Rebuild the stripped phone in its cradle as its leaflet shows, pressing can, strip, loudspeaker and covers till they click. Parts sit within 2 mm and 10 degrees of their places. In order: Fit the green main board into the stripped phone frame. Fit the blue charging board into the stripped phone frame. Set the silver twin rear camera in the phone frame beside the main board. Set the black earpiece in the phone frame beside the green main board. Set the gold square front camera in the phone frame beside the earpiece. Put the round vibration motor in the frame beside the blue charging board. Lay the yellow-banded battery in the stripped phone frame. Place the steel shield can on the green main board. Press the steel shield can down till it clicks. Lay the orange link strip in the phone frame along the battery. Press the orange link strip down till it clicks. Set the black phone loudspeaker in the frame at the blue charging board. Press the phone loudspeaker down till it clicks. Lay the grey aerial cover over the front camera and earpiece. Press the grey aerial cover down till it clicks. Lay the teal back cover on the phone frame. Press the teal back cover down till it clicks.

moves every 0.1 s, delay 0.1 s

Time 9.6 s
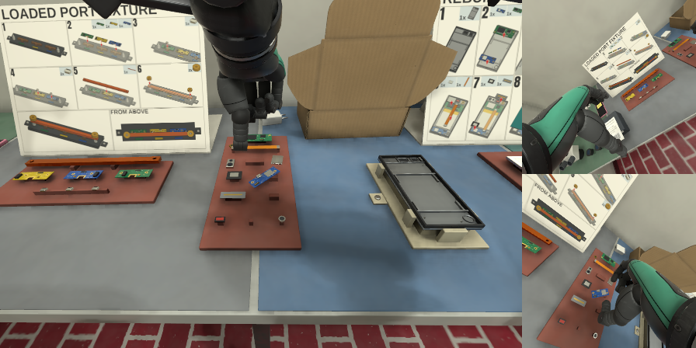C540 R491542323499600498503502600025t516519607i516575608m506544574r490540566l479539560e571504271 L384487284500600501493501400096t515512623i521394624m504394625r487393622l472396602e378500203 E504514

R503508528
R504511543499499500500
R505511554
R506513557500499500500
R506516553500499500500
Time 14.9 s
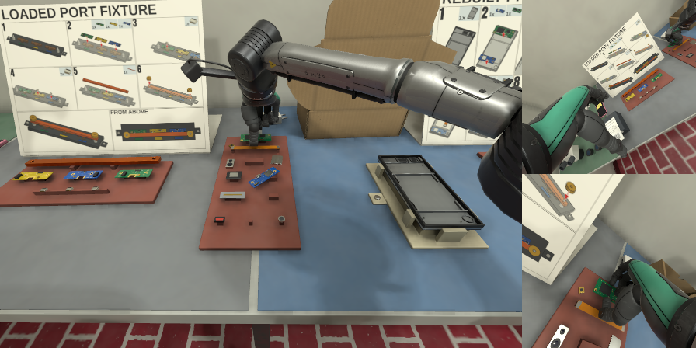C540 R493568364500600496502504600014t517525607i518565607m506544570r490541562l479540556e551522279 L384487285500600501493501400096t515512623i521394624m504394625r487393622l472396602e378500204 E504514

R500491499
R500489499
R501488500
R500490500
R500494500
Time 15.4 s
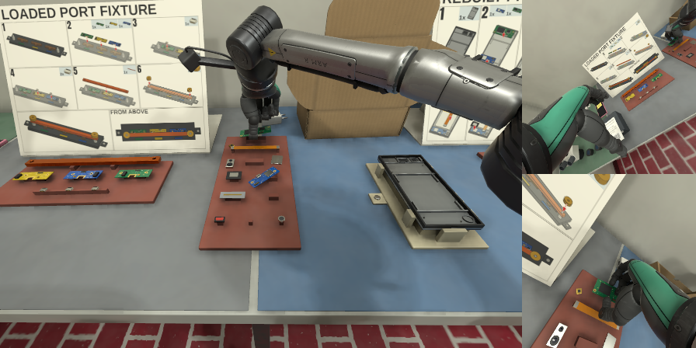C540 R493563364500600496503504600014t517525607i518565607m506544569r490541561l479540556e551520279 L384487284500600501493501400096t515512623i521394624m504394625r487393622l472396602e378500203 E504514

hold
hold
hold
R501489491500500501500
R503478482
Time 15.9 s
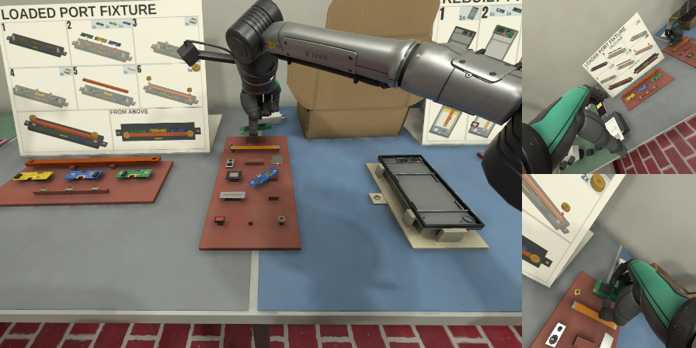C540 R493562364500600496502504600014t517525607i518565607m506544569r490541561l479540556e550520279 L384487284500600501493501400096t515512623i521394624m504394625r487393622l472396602e378500203 E504514

R510472469501500503500
R518474458501501505500
R532481458500501505500
R543490463500500505500
R551496469500500505500
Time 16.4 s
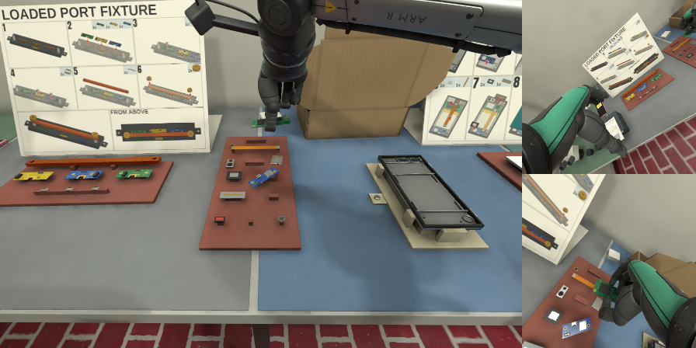C540 R503550346493600499503502600014t517525606i518565607m506544569r490541561l479540556e573513274 L384487285500600501493501400096t515512623i521394624m504394625r487393622l472396602e378500204 E504514

R554498473500500505500
R555499475499501505500
R555500475499501505500
R556500476500500504500
R556501477500500504500
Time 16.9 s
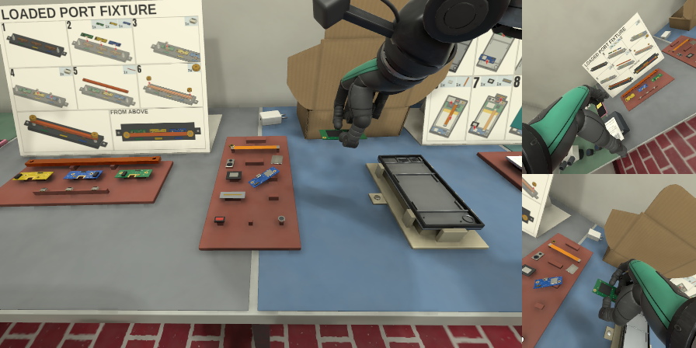C540 R532549331483599501504500600014t517525606i518565607m506544569r490541561l479540556e603517257 L384487284500600501493501400096t515512623i521394624m504394625r487393622l472396602e378500203 E504514

R556501481500500505500e534512453
R555500488500500505500
R543499504500501505500
R529501520500501505500
R517501524
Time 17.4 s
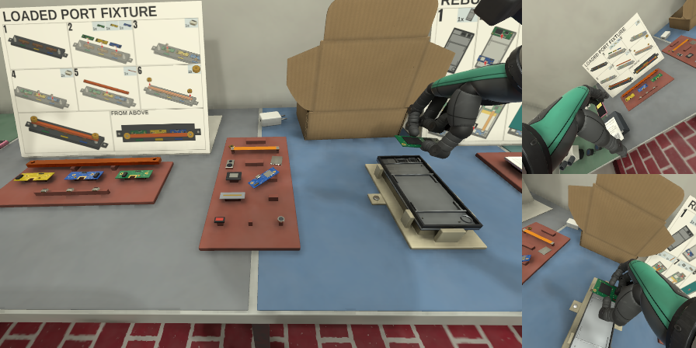C540 R558549327474597502505499600014t517525606i518565607m506544569r490541561l479540556e619525236 L384487285500600501493501400096t515512623i521394624m504394625r487393622l472396602e378500204 E504514

R509500519501500501500
R504499511501500501500
hold
hold
hold
B496500500
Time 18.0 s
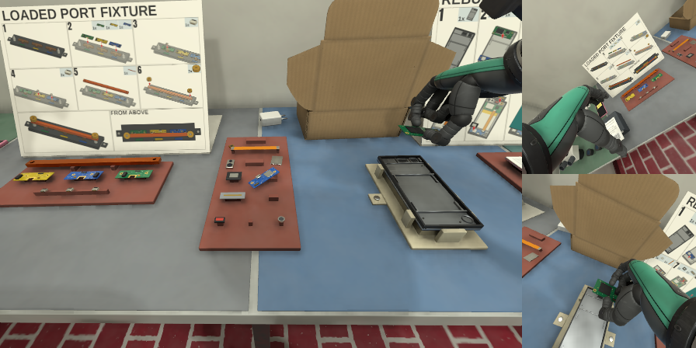C540 R561550334472596502505499600014t517525606i518565607m506544569r490541561l479540556e618525238 L384488285500600501493501400096t515512623i521394624m504394625r487393622l472396602e378500204 E504514

B484501500
B468503499
B456504499
B451504499
B453504499
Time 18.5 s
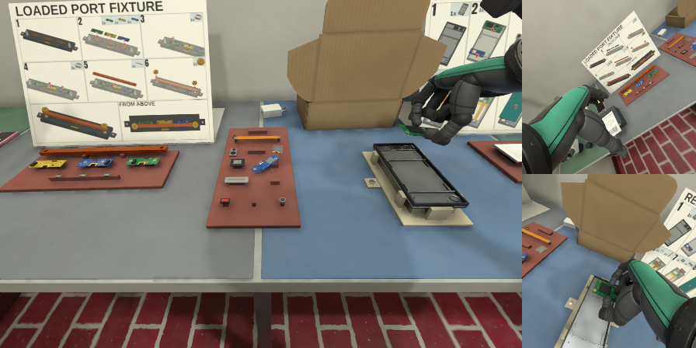C540 R561549334472596503505499600014t517525606i518565607m506544569r490541561l479540556e618525236 L384487285500600501493501400096t515512623i521394624m504394625r487393622l472396602e378500201 E504514

B462503499
B476502499
hold
hold
hold
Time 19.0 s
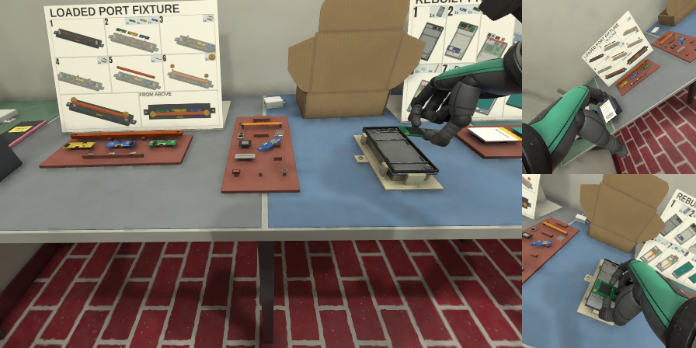C539 R561549334472596503505498600014t517525606i518565607m506544569r490541561l479540556e618525239 L384488285500600501493501400096t515512623i521394624m504394625r487393622l472396602e378501204 E504514

hold
hold
hold
hold
hold
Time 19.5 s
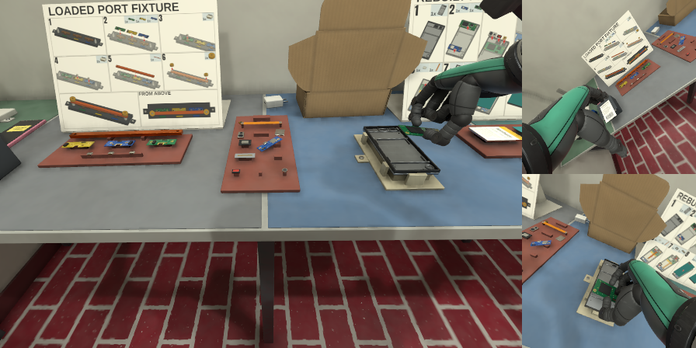C540 R561549334472596503505499600014t517525606i518565607m506544569r490541561l479540556e618525239 L384488285500600501493501400096t515512623i521394624m504394625r487393622l472396602e378500204 E504514

hold
hold
R501502512
R503506526
R504510539
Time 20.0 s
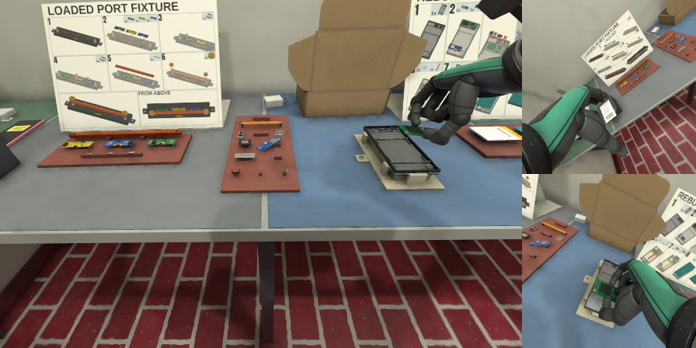C540 R562550336472596503505499600014t517525606i518565607m506544569r490541561l479540556e617525240 L384487285500600501493501400096t515512623i521394624m504394625r487393622l472396602e378500204 E504514

R504511546
R502514542
R501516532
R499517518
R497516508
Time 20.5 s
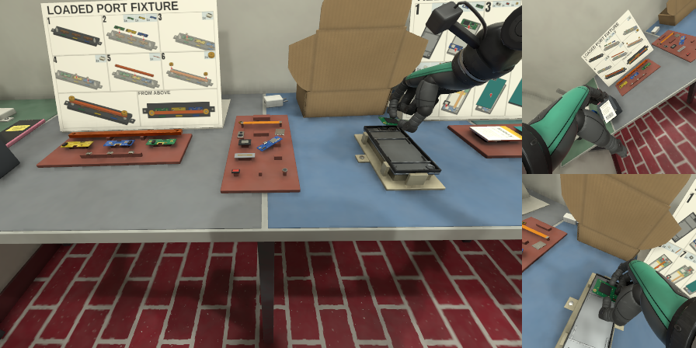C540 R563557357471596502505500600014t517526606i518565607m506544569r490541561l479540556e608527254 L384488285500600501493501400096t515512623i521394624m504394625r487393622l472396602e378500203 E504514

R497509503
R499503500
hold
hold
hold
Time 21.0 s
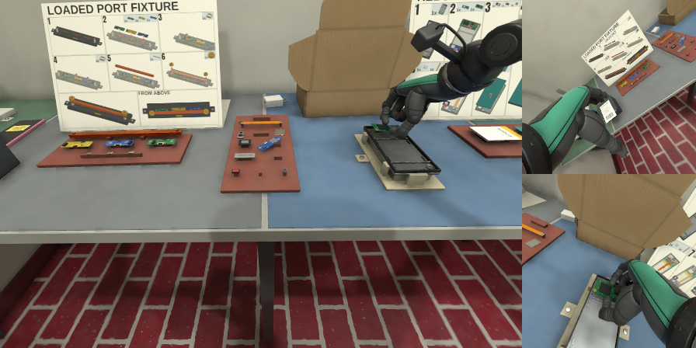C540 R562561359472596502505499600014t517526606i518565607m506544569r490541561l479540556e607528256 L384488285500600501493501400096t515512623i521394624m504394625r487393622l472396602e378500204 E504514

R500502500500501500500
R500504500
R500504500500501499500
R500503500
R500503499
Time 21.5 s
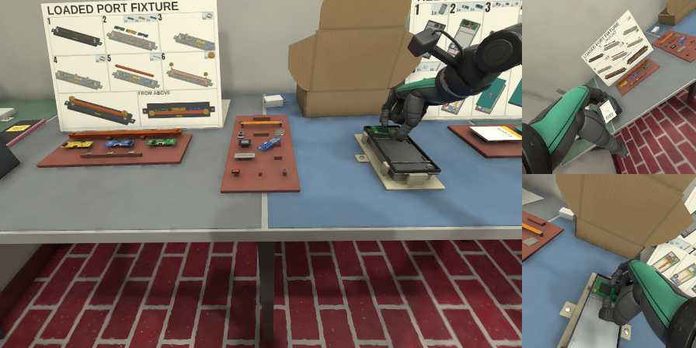C540 R562563359472596503506499600014t517526606i518565607m506544569r490541561l479540556e607529255 L384488285500600501493501400096t515512623i521394624m504394625r487393622l472396602e378500204 E504514

R500503499
R500503500
R500503500
R500499500
hold
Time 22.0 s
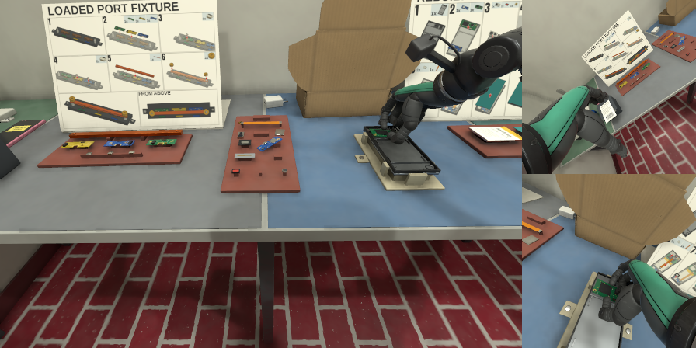C540 R562564359472596503507499600014t517526606i518565607m506544569r490541561l479540556e607529256 L384488285500600501493501400096t515512623i521394624m504394625r487393622l472396602e378500204 E504514

hold
hold
hold
hold
hold
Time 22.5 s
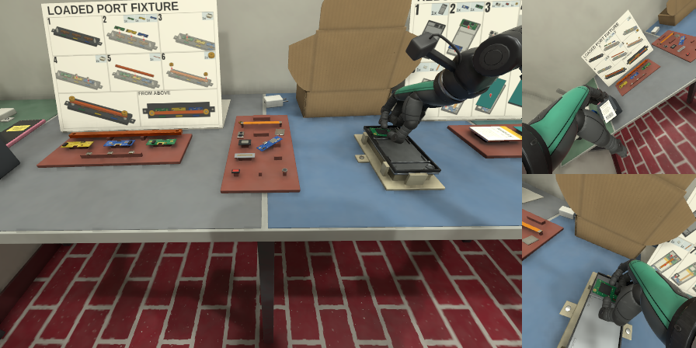C540 R562564359472596503507499600014t517526606i518565607m506544569r490541561l479540556e607529255 L384488285500600501493501400096t515512623i521394624m504394625r487393622l472396602e378500204 E504514

hold
hold
Rt500501499i500498500m500500499
Rt500501500i500499500m500500499
Rt500499500i500501500m500500501
Rt500498500m500500501
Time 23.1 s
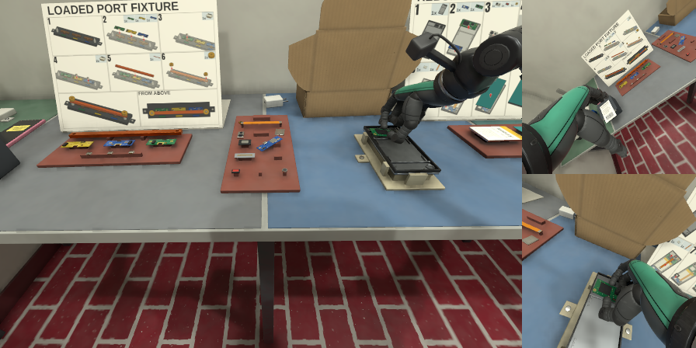C540 R562564359472596503507499600014t517526606i517565608m506544568r490541561l479540556e607529255 L384488285500600501493501400096t515512623i521394624m504394625r487393622l472396602e378500204 E504514

Rt500497500i500503500
Rt500497500i500503500
Rt499495500i499508500m500500501r500500501l500500501
Rt500497500i499507500m500500503r500500502l500500502
Ri499505500m500500504
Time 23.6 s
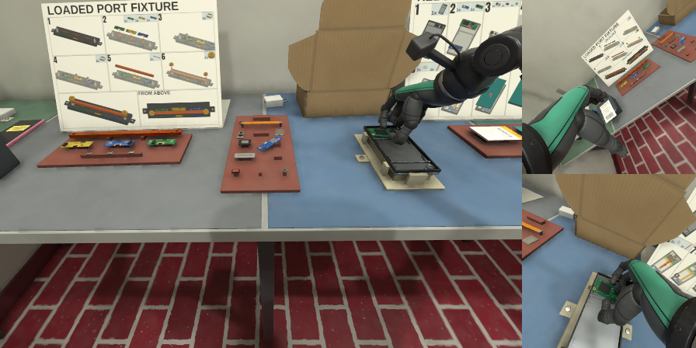C540 R562564359472596503507499600023t517520606i517572608m506544570r490541562l478540556e607529255 L384488285500600501493501400096t515512623i521394624m504394625r487393622l472396602e378500204 E504514

Ri500501500r500500502l500500502
R500499500m500500502r500500502
R500495500r500500502
R501491500m500500501
R505487499r500499501l501499501
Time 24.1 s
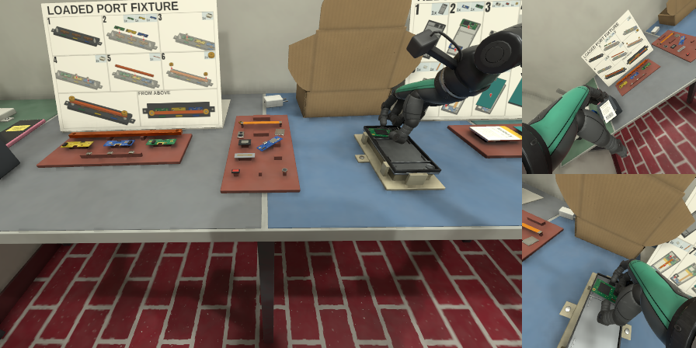C540 R563562359472596503507499600024t517520606i517573608m506543574r490541565l478540558e607528256 L384488285500600501493501400096t515512623i521394624m504394625r487393622l472396602e378500204 E504514

R508487499r500499501
R506492499
hold
hold
R500499500
R500498500499501500500
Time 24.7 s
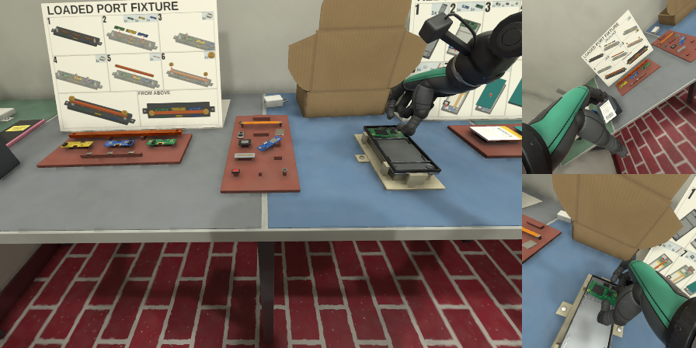C540 R565559359472596503507499600024t517520606i517573608m506544574r490540566l479539559e607528255 L384488285500600501493501400096t515512623i521394624m504394625r487393622l472396602e378500204 E504514

R498493500499506498500
R495489500498513495500
R489491501496521493500
R484496503494528491500
R482498503493531490500
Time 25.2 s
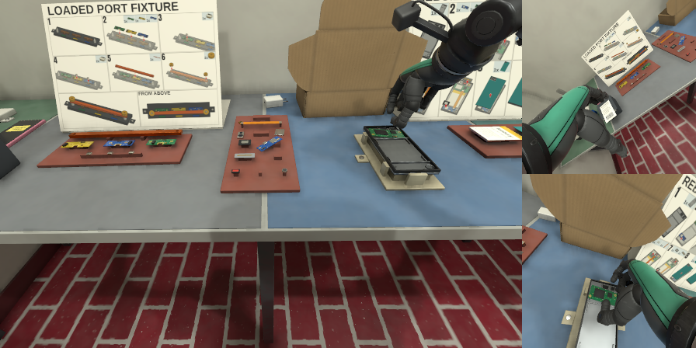C540 R562555360480598504530503595024t517520606i517573608m506544574r490540566l479539559e604524258 L384487285500600501493501400096t515512623i521394624m504394625r487393622l472396602e378500204 E504514

R482499503492530491500
R484502503493526492500
R487506502494521494500
R491510501495514496500
R494513500497508498500
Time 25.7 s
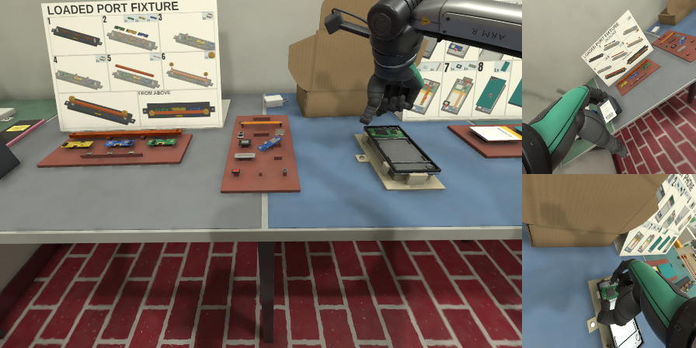C540 R554557361493600497571507570024t517520606i517573608m506544574r490540566l479539559e585518271 L384488285500600501493501400096t515512623i521394624m504394625r487393622l472396602e378500204 E504514

R497509500
R499503500499501500500
hold
R500500499
hold
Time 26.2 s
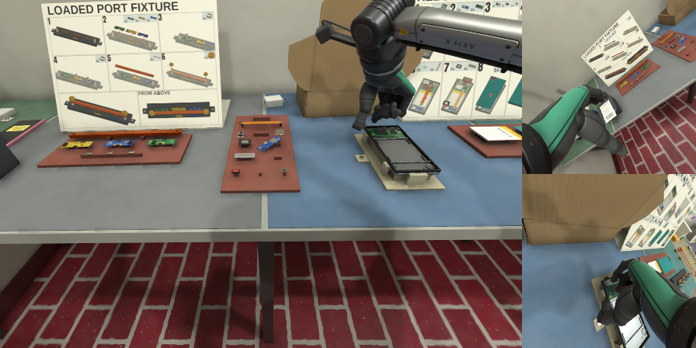C540 R553560361494600495575508566024t517520606i517573608m506544574r490540566l479539559e580519273 L384488285500600501493501400096t515512623i521394624m504394625r487393622l472396602e378500204 E504514

R501502499
R500504499501500499500
R500504499
R500503499
R500503499
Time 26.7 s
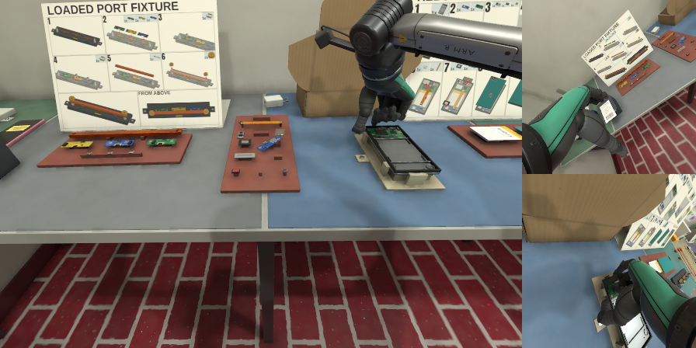C540 R553562361495600496575507566024t517520606i517573608m506544574r490540566l479539559e581519273 L384488285500600501493501400096t515512623i521394624m504394625r487393622l472396602e378500204 E504514

R500503500
R500503500
R500503500
R500502500
hold
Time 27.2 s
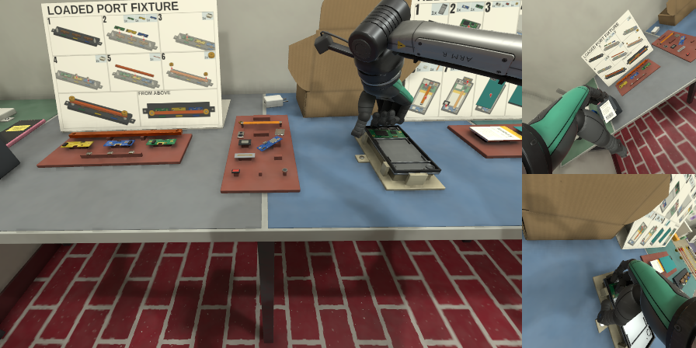C540 R553564361495600496575507566024t517520606i517573608m506544574r490540566l479539559e582520273 L384488285500600501493501400096t515512623i521394624m504394625r487393622l472396602e378500204 E504514

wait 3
R500499499
R500499498i499500500
R500499497
R499499496
R500500496
R500500497
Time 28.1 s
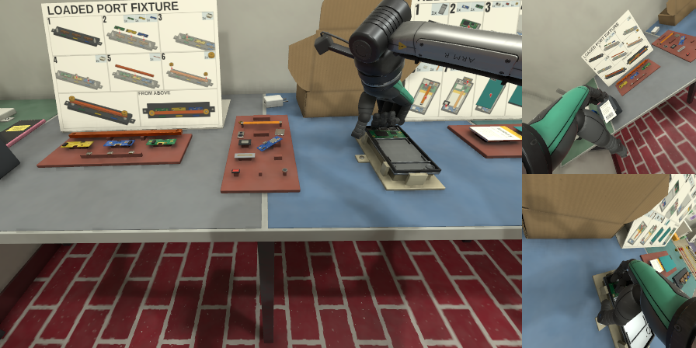C540 R553564360495600496575506566024t517520606i516573608m506544574r490540566l479539559e582520272 L384488285500600501493501400096t515512623i521394624m504394625r487393622l472396602e378500204 E504514

hold
R500499499
hold
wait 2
R500500502
R500499504
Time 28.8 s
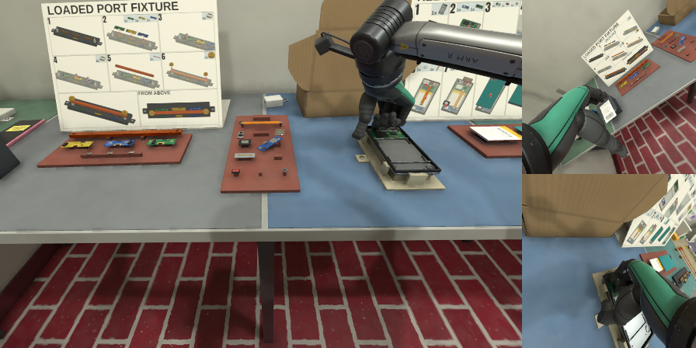C540 R553564359495600496575507566024t517520606i516573608m506544574r490540566l479539559e583520272 L384488285500600501493501400096t515512623i521394624m504394625r487393622l472396602e378500204 E504514

R500496502
R500494500
R500493500
R500494500
R502494500
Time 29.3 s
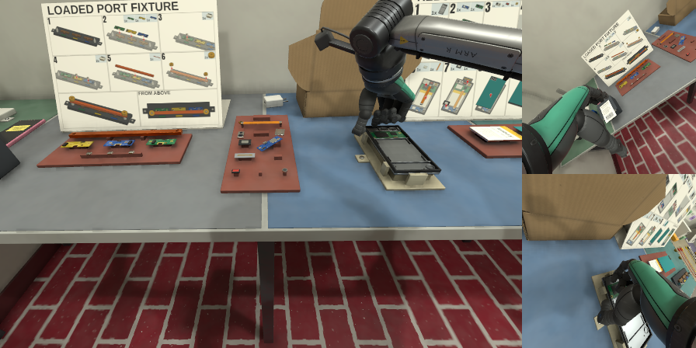C540 R553562360495600496575507566024t517520606i516573608m506544574r490540566l479539559e582519272 L384488285500600501493501400096t515512623i521394624m504394625r487393622l472396602e378500204 E504514

R519495495
R540496489499500501500
R536497490
R515498496
hold
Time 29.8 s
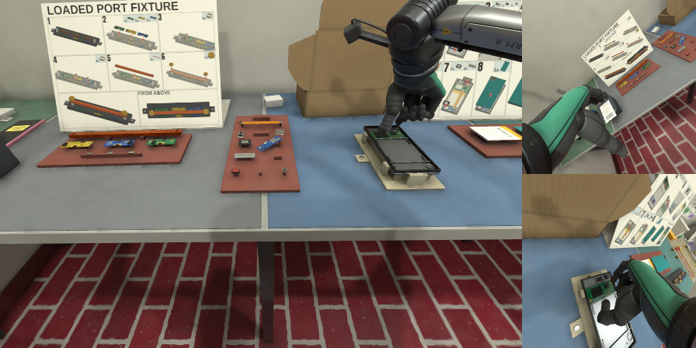C540 R565560357494600495575508566024t517520606i516573608m506544574r490540566l479539559e590519268 L384487285500600501493501400096t515512623i521394624m504394625r487393622l472396602e377500204 E504514

hold
hold
hold
R501500499
hold
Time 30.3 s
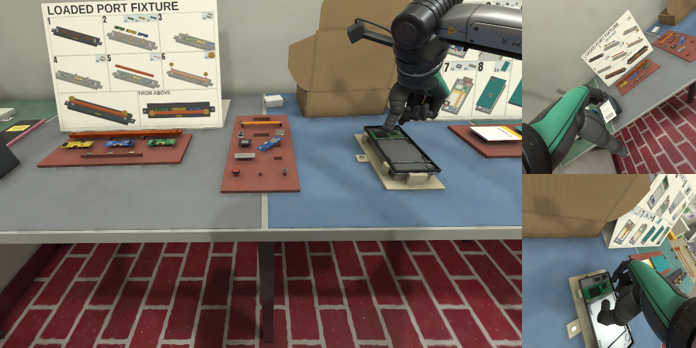C540 R565559357494600495575508566024t517520606i516573608m506544574r490540566l479539559e590519268 L384488285500600501493501400096t515512623i521394624m504394625r487393622l472396602e378500204 E504514

R501500500
hold
hold
hold
R499487495
R498475489501500499500
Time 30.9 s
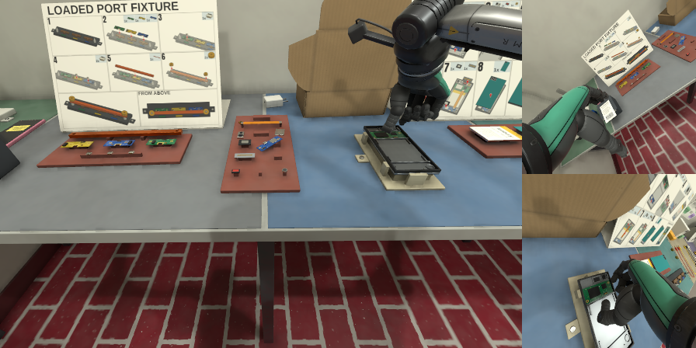C540 R565560357494600495575508566024t517520606i516573608m506544574r490540566l479539559e591519268 L384488285500600501493501400096t515512623i521394624m504394625r487393622l472396602e378500204 E504514

R494469476
R490471462501500499500e517484483
R489476454501500498500
R488481450501500498500
R487483449501500498500
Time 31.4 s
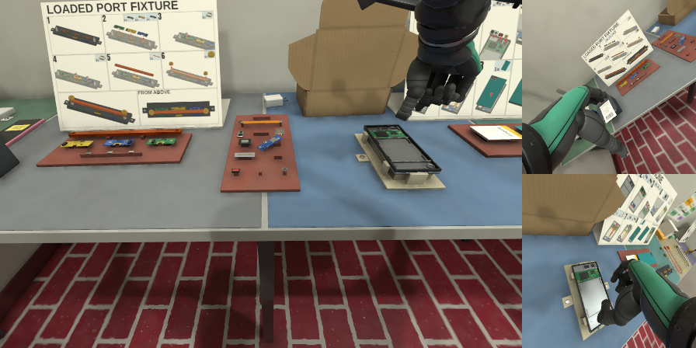C540 R562546341497600498575504566024t517520606i516573608m506544574r490540566l479539559e598512260 L384487284500600501493501400096t515512623i521394624m504394625r487393622l472396602e378500204 E504514

R487483450e512484480
R489485457500500499500e509484482
R491487464500500499500e506489487
R493491473e505496492
R496492482499500499500e503497495
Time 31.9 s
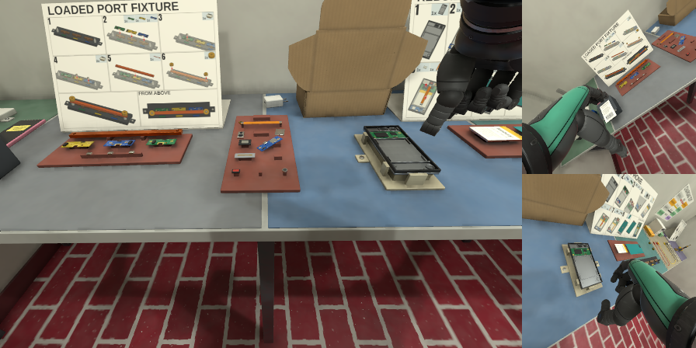C540 R555537316500600501575500566024t517520606i516573608m506544574r490540566l479539559e605506250 L384488285500600501493501400096t515512623i521394624m504394625r487393622l472396602e378500204 E504514

R498496491
R499498497500500500500
hold
hold
hold
